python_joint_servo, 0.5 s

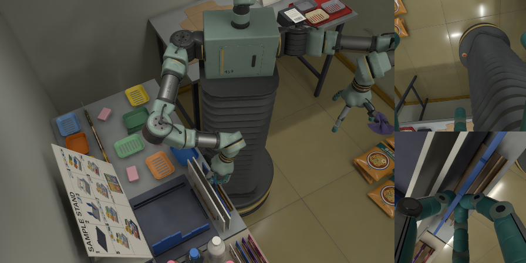R joints 85 19 -112 111 104 -106 14, 434 -115 97, 13 -28 -95, -41 86 -31, 4, tips 0 -14 147, 5 5 146, -6 5 146. L joints 113 73 -86 124 -121 137 -41, 344 361 377, 0 0 -100, 72 -70 -1, 142, tips 0 82 147, 71 -41 147, -71 -41 147. Torso joints 452. Base. Camera 1125 -155 1419, -58 -2 -82, 3 100 -4
right.servo_j([1.480, 0.337, -1.946, 1.933, 1.807, -1.842, 0.239])
right.gripper.move(0.004)
right.move_thumb(0.000, -0.014, 0.147)
right.move_index(0.005, 0.005, 0.146)
right.move_middle(-0.006, 0.005, 0.146)
left.servo_j([1.975, 1.267, -1.501, 2.166, -2.114, 2.397, -0.720])
left.gripper.move(0.142)
left.move_thumb(0.000, 0.082, 0.147)
left.move_index(0.071, -0.041, 0.147)
left.move_middle(-0.071, -0.041, 0.147)
torso.move(0.452)
base.move(0.000, 0.000, 0.000)

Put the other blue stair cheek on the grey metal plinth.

right.servo_j([1.503, 0.475, -1.807, 1.978, 1.890, -1.751, 0.059])
right.gripper.move(0.000)
right.move_thumb(0.000, 0.000, 0.139)
right.move_index(-0.010, -0.005, 0.135)
right.move_middle(0.009, -0.005, 0.135)
left.servo_j([1.974, 1.267, -1.501, 2.167, -2.114, 2.396, -0.717])
